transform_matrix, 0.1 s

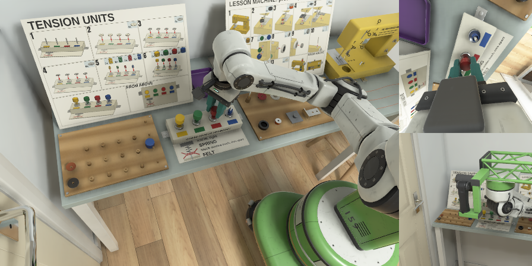R 452 -401 66, 0 0 -100, -55 83 0, 25. Base. Camera 722 42 704, -26 -49 -83, -95 30 12
matrix: -0.833 -0.553 0.000 0.452 -0.553 0.833 0.003 -0.401 -0.002 0.002 -1.000 0.066; gripper: 0.025
base: 0.000 0.000 0.000

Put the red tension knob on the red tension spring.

matrix: -0.852 -0.524 0.000 0.452 -0.524 0.852 0.003 -0.401 -0.002 0.002 -1.000 0.065; gripper: 0.019
